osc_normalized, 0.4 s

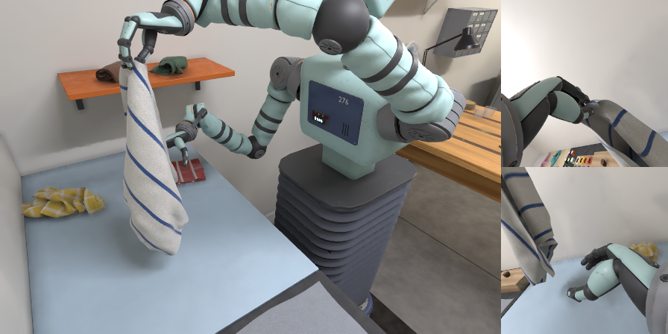R 501 -182 976, 27 85 -46, 96 -27 7, 49, tips 12 9 104, 18 70 105, 3 71 105. L 594 -55 1278, 52 24 -82, -74 -35 -57, 0, tips 13 -35 103, 18 -47 105, 4 -47 104. Base. Camera 731 502 1414, -49 -69 -53, -82 57 3

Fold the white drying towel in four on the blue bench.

[0.051, 0.087, 0.045, 0.249, -0.038, -0.224, -0.23, 0.000, 0.000, 0.000, 0.000, 0.000, 0.000, 0.000, 0.000, 0.000, 0.000, 0.000, 0.000, 0.000, 0.000, 0.000, 1.00, 0.000, 0.000, 0.000, 0.000, 0.000, 0.000, 0.000, 0.000, 0.000, 0.000, 0.000, 0.000]
